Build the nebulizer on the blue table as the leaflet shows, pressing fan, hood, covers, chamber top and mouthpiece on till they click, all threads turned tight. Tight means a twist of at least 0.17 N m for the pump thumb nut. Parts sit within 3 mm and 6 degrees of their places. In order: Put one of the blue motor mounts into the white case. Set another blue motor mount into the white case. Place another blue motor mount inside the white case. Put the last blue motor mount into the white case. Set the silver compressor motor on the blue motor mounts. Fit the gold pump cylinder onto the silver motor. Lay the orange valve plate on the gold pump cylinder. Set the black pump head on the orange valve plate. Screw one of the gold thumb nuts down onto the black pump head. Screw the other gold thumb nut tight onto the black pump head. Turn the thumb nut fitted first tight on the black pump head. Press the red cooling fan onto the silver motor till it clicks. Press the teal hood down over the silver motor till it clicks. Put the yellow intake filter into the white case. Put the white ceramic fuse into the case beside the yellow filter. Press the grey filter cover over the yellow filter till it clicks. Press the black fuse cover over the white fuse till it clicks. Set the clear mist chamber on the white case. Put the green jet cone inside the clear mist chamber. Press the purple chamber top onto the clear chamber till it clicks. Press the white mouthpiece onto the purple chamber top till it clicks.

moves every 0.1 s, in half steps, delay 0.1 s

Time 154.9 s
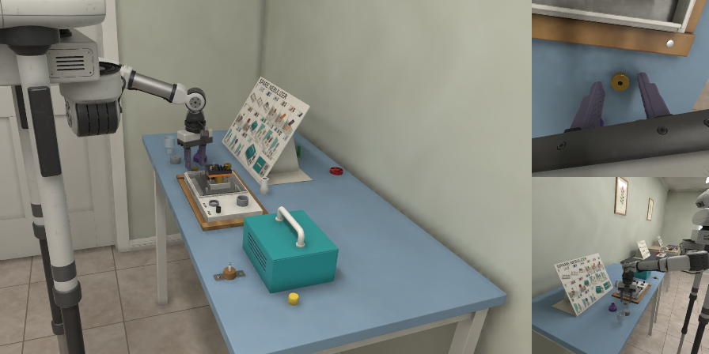C524 R451659613500600500425500434043e368574592

hold
hold
R500500500500500500460
R500500500500500500460
R500500500500500500460
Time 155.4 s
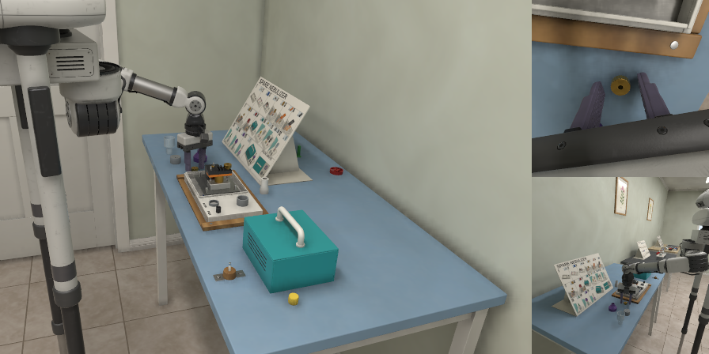C524 R451660613500600500425500434043e368574592

hold
R500500500500500500466
hold
hold
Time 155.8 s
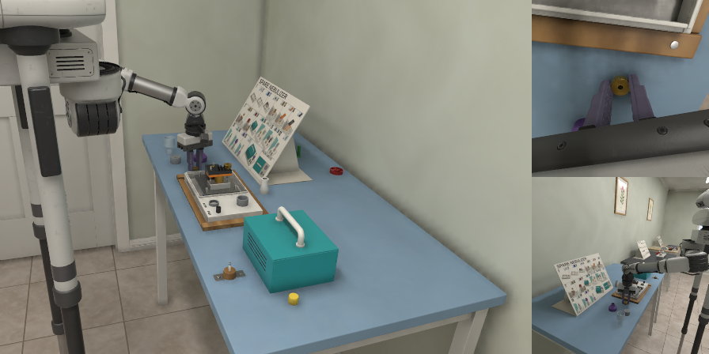C524 R451660613500600500425500434022e368574592

hold
R500492500
R501480497
R506454483
R514428467
R518414454
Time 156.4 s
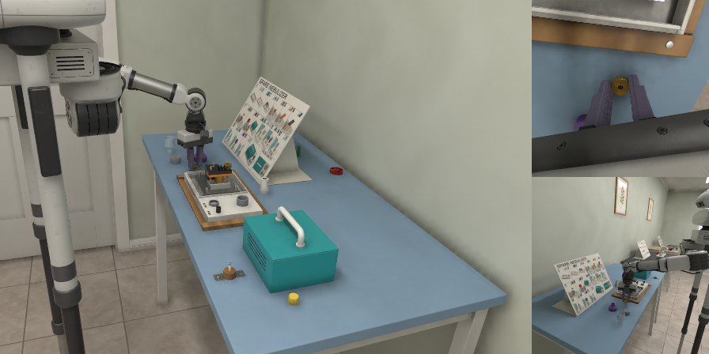C524 R452653611500600500425500434022e368569591

R522412444
R526416435
R531424428497500499500
R534444417e524472503
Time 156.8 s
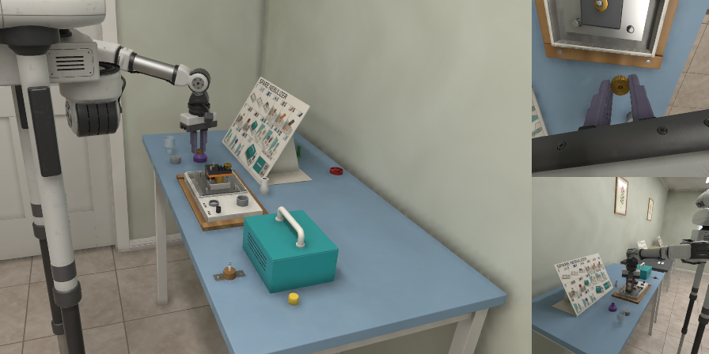C524 R457635599500600501425500434022e370558590

R538464408
R540488402
R540506402
R534516417
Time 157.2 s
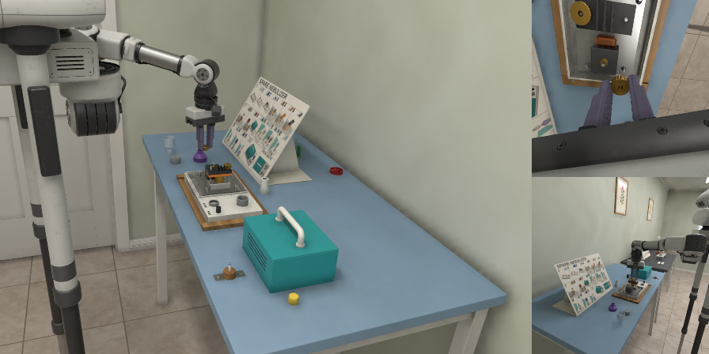C524 R465629579500600500425500434022e379554592

R525518438
R512512468
R503504489
hold
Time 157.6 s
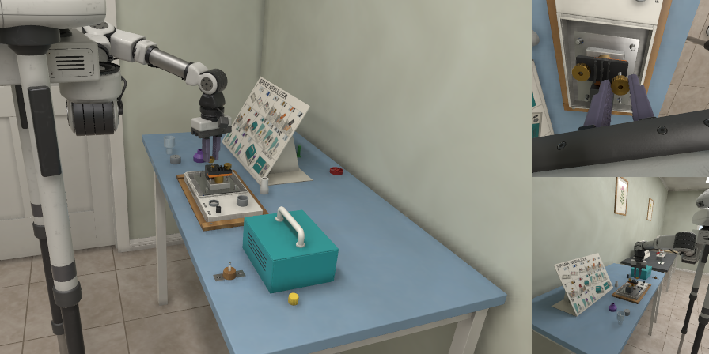C524 R469632569500600500425500434022e385554594

hold
R501504502500496500500
R501508502500494500500
R501512502
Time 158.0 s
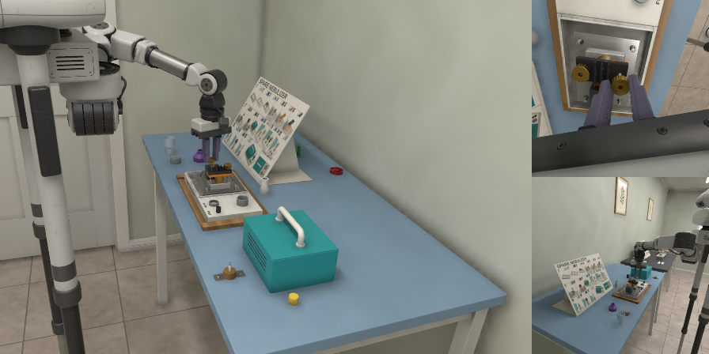C524 R469633569500600500426500432022e385554594

R501514502
R500516500
R500516500
R500510500
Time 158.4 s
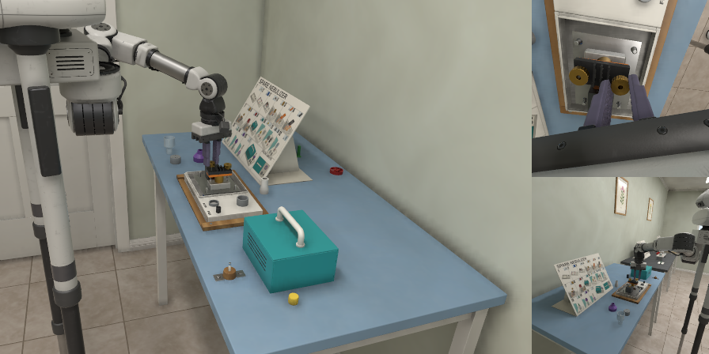C524 R469636569500600500427500432022e386555595

R500504500
hold
hold
R500504500
R500508500500506500500
